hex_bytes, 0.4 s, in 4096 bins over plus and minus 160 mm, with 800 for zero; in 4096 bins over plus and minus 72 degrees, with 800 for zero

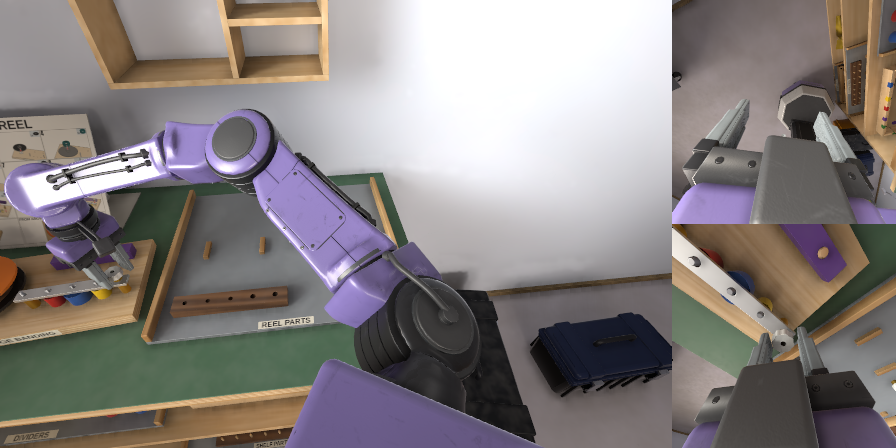R -436 508 385, 0 100 0, 40 0 92, 38. L -456 444 -188, 0 100 0, 39 0 92, 94. Base. Head -67 44. Camera 1394, 0 70 72, 100 0 0

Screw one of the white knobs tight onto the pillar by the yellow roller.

80D8128018008012B598D800800800800800800000800800800800800
